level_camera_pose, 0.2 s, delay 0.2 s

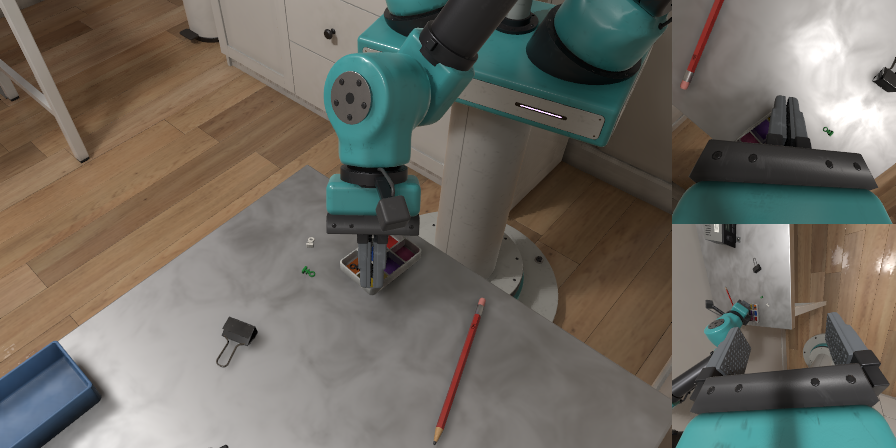R -218 248 646, 2 79 -61, -73 43 54, 94. L 17 510 387, -4 85 -52, -100 0 6, 2. Camera 546, -3 74 67, 100 4 0
R445562411502579439427543554094 L504628347496585448400500506002

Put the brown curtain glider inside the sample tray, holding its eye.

L504627347496585448400500506020
